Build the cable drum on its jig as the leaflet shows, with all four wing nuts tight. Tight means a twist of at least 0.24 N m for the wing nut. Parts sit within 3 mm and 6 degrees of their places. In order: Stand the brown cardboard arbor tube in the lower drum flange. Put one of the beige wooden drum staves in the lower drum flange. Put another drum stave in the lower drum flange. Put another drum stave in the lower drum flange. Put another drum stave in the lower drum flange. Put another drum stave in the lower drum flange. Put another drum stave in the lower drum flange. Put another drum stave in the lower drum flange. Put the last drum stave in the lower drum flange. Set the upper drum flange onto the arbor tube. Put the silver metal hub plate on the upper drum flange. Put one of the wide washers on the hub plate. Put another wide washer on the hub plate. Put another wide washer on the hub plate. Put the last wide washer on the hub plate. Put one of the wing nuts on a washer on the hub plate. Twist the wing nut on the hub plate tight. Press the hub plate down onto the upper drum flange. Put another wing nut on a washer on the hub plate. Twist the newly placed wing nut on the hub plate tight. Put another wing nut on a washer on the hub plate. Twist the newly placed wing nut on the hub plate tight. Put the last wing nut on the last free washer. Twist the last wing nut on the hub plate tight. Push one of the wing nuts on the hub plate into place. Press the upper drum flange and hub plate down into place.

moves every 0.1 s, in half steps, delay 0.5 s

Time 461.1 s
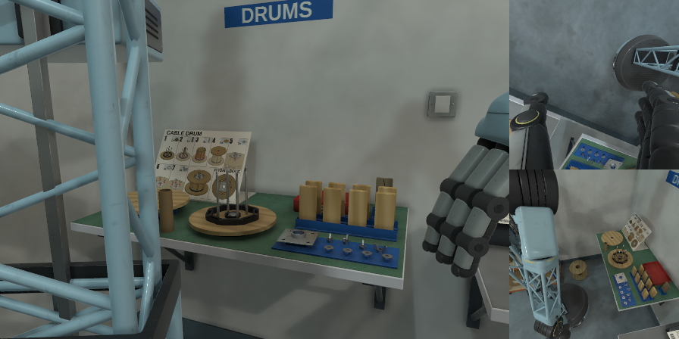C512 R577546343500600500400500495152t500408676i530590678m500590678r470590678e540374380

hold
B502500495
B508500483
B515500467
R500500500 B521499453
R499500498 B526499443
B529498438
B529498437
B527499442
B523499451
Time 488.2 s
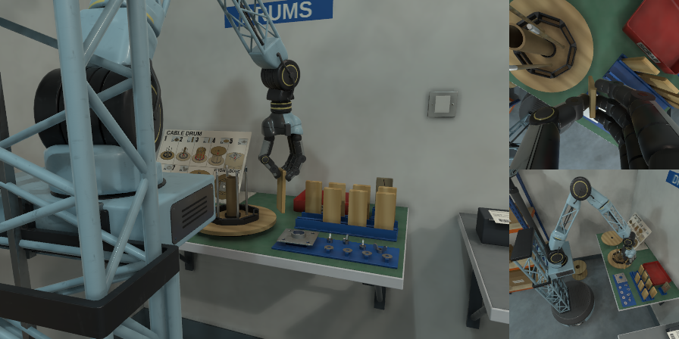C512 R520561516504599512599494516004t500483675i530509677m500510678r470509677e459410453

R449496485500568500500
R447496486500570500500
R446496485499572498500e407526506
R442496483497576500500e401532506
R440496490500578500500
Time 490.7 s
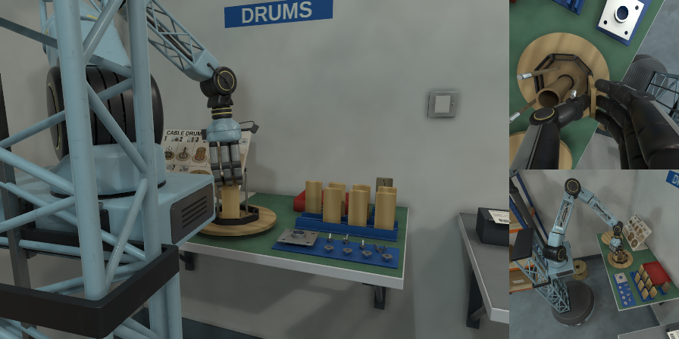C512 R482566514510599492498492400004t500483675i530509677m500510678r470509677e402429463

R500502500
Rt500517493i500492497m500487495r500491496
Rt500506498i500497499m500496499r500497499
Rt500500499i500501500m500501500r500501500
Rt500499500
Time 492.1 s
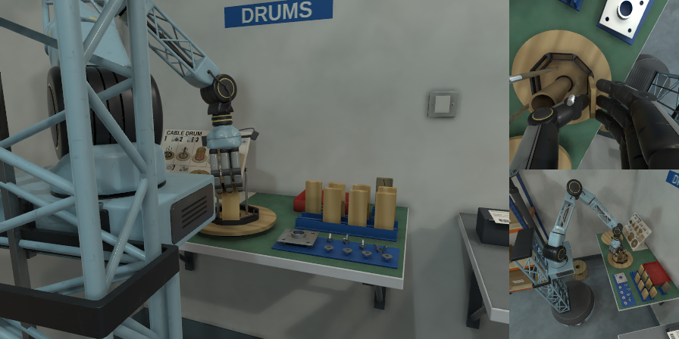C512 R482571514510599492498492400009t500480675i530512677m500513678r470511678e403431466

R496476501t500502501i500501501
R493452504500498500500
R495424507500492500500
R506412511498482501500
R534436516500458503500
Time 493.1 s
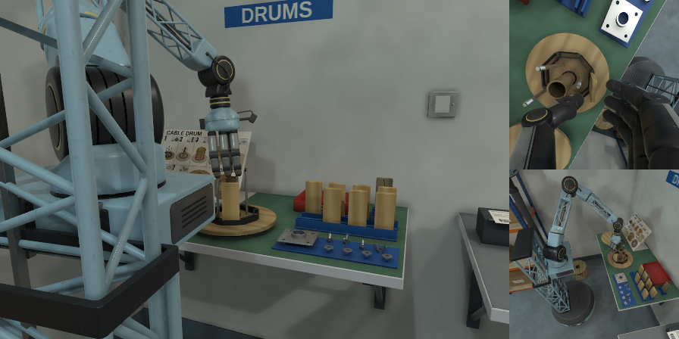C512 R481559515510599492502492400034t500470676i530528678m500528678r470528678e403423457

R571508524498420504500
R571510524498418504500
R571514524495416504500
R574516527494416502500
R576516526496414501500
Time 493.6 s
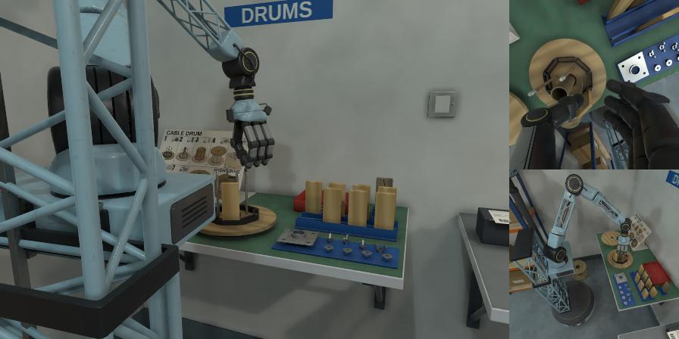C512 R499553522508600496569492428034t500470676i530528678m500528678r470528678e425417460

R576514526496412501500e572518516
R576514526494412499500
R573516526495412497500
R571516524497416497500
R567514523497422497500
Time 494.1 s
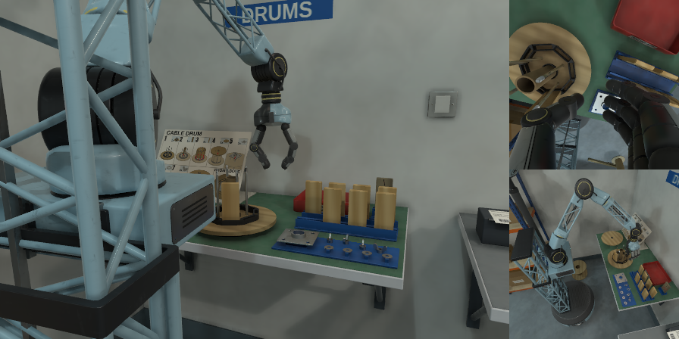C512 R519556529507600497600493499034t500470676i530528678m500528678r470528678e448419465

R555518520497436497500
R534524513500458497500
R518520506500478497500
R506510501
R500502500
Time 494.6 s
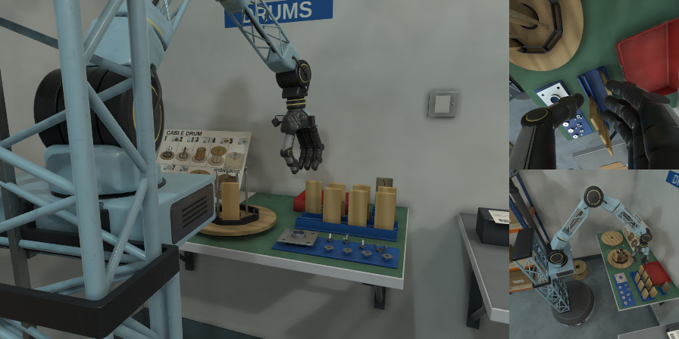C512 R539560536510600499568494573034t500470676i530528678m500528678r470528678e469424469

hold
hold
hold
R500514500503500500500t500502500i500498500m500499500r500499500
R499530498t500506500i500494500m500495500r500496501
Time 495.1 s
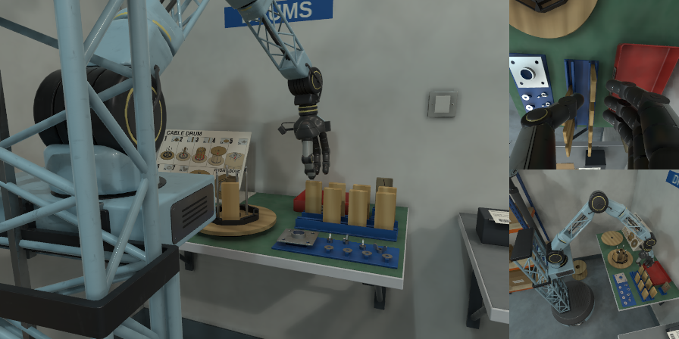C512 R548565540512599500538495592034t500470676i530528678m500528678r470528678e478428470

R499536498r500496500
R498532501t500506500i500494500m500495500r500495500
R500528500t500506500i500494500m500495500r500495500
R500522500t500506500i500494500m500495500r500495500
R500514500t500506500i500494500m500495500r500495500
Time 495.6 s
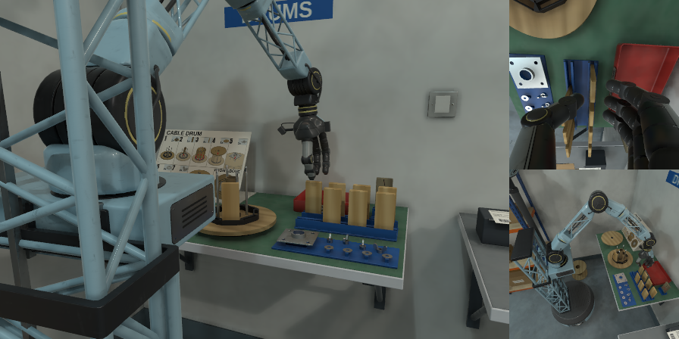C512 R548566540512599502538494592033t500471676i530528678m500528678r470528678e478428470

R500506500t500506500i500494500m500495500r500495500
R500502500t500506500i500494500m500495500r500495500
Rt500506500i500494500m500495500r500495500
Rt500501500i500499500m500498500r500495500
Rt500502499i500498499r500499500
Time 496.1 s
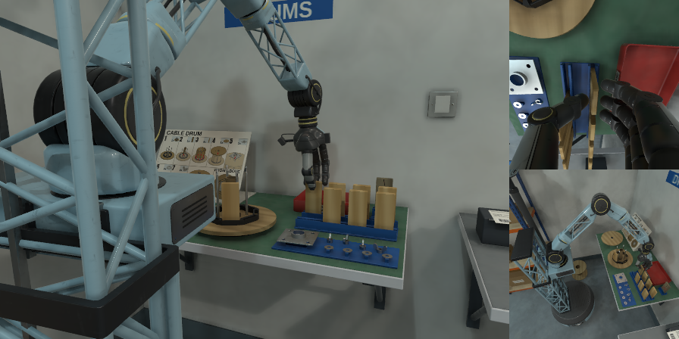C512 R548575540512599502538494592017t500479676i530519678m500520678r470521678e480432473

Rt500512495i500493497m500494498r500495498
R500496500t500521490i500488495m500489496r500491496
R500474500t500528485i500484493m500485494r500486494
R496450498500504500500
R477438488500526500500t500526486
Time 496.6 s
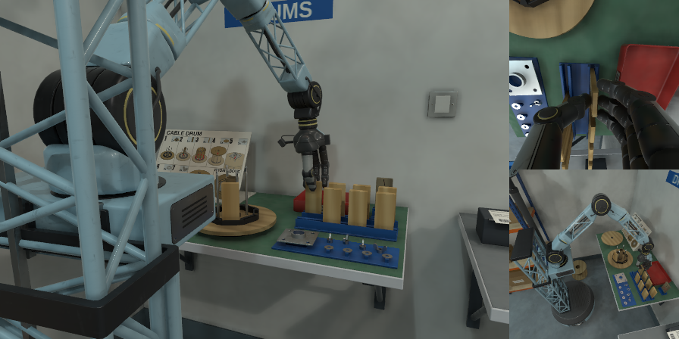C512 R548575540512599502538494592007t500485677i530513679m500515679r470515679e480432473

R457444476500552500500m500485494
R443462469500570500500
R437482464500580500500e419486505
R433492462499584498500
R429494460497588500500
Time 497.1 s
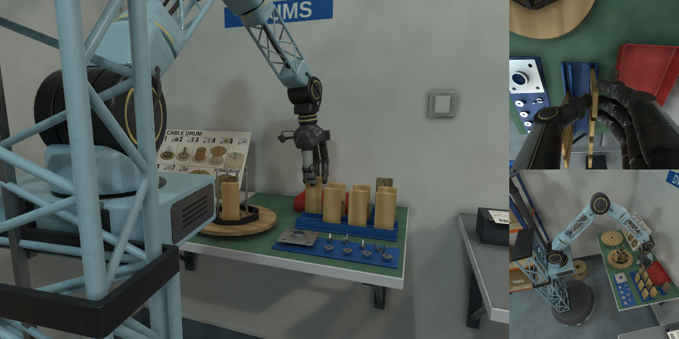C512 R548570540512599502539493592004t500487676i530512678m500514678r470514678e479430471

R427494459497590500500
R429494457500592500500
R427492458499592498500
R426492457497592500500
R425494465498586501500
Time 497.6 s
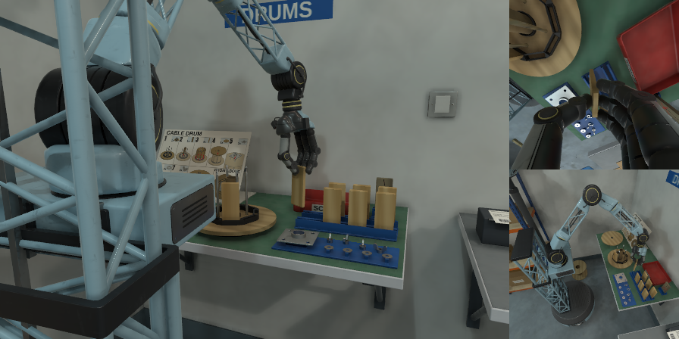C512 R533561531511599495587493549004t500487676i530512678m500514678r470514678e459423469

R426496475498578501500e437502492
R437500495497556500500e446508500
R450506515497528500500e465512505
R473506517498510501500e484510505
R491502508
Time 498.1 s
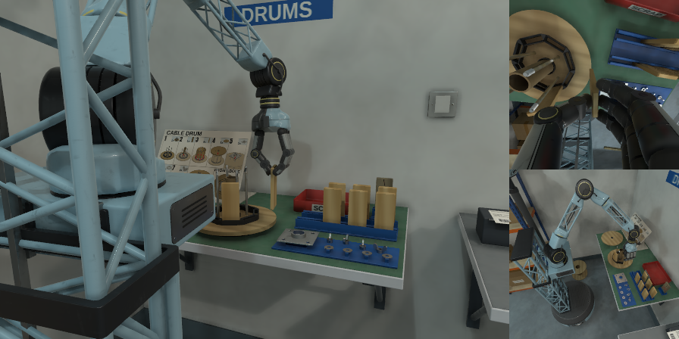C512 R515560520505599489596492474004t500487676i530512678m500514678r470514678e440421467

hold
hold
R495512504500502500500
R491524508499506498500
R491530508499506498500
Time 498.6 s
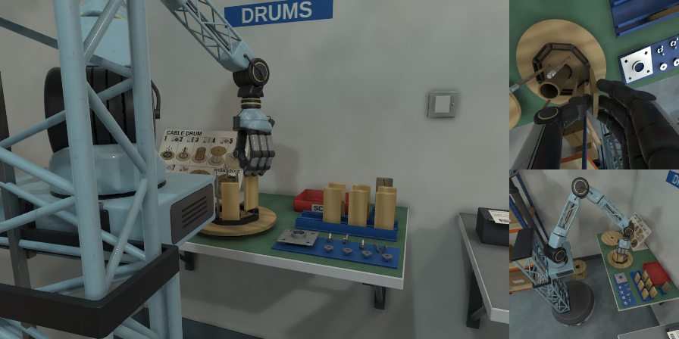C512 R498560518499599487571492430004t500487676i530512678m500514678r470514678e429422467

R494528505500504497500
R498526501
R498524501500500500500
R501524502
R502520499
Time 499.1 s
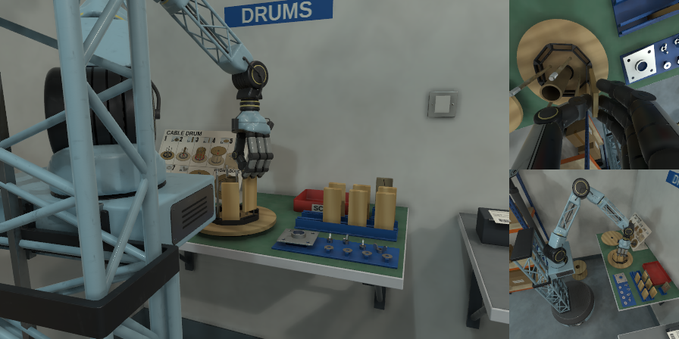C512 R497561519498599487569492429004t500487676i530512678m500514678r470514678e428424468

R500512497
hold
R500502500
hold
Rt500519491i500489496m500488495r500490496
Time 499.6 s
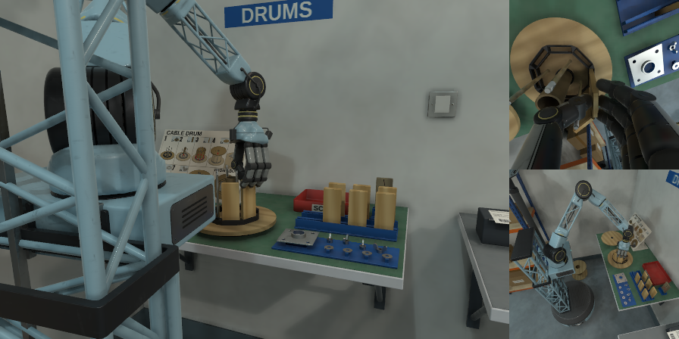C512 R496570521499599486568491427004t500487676i530512678m500514678r470514678e428428472

Rt500507498i500496499m500496499r500496499
Rt500499500i500501500m500501500r500501500
hold
Rm500501500r500501500
Rt500500499i500501500
Rt500497500i500503500m500503500r500503500
Rt500492499i500508499m500507499r500507499
Rt500488499i500510499m500509499r500510499
